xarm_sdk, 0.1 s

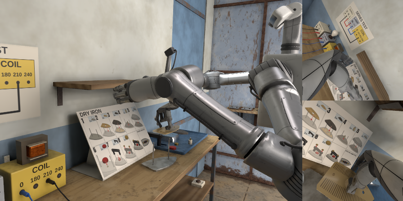R 551 160 156, 2 -1 -100, 100 -7 2, 13, tips 16 30 122, 18 71 124, 7 49 67, -11 47 60. L 413 514 391, 81 -59 -8, -54 -78 31, 104, tips 9 10 133, 25 -112 135, 6 -113 135, -11 -113 131. Base. Camera -141 1058 448, 65 -75 -13, -75 -66 3
right.set_servo_cartesian([551.3, 159.7, 156.2, 178.9, 0.5, 86.2])
right.set_gripper_position(110)
right.move_thumb(16.3, 30.1, 122.3)
right.move_index(17.7, 70.9, 123.5)
right.move_middle(6.8, 48.6, 67.4)
right.move_ring(-10.7, 47.0, 60.1)
left.set_servo_cartesian([412.5, 514.1, 390.6, 103.9, -71.5, 40.8])
left.set_gripper_position(850)
left.move_thumb(8.8, 9.9, 133.1)
left.move_index(24.9, -112.5, 134.8)
left.move_middle(6.5, -112.6, 135.3)
left.move_ring(-11.4, -113.2, 131.3)
base.move(0.0, 0.0, 0.0)

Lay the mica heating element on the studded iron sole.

right.set_servo_cartesian([540.0, 208.8, 155.5, 178.7, 0.1, 84.4])
right.set_gripper_position(0)
right.move_thumb(17.2, 43.0, 117.7)
right.move_index(19.7, 58.0, 117.8)
right.move_middle(6.8, 48.3, 67.7)
right.move_ring(-10.7, 46.3, 60.4)
left.set_servo_cartesian([412.3, 514.8, 390.5, 103.7, -71.6, 41.0])
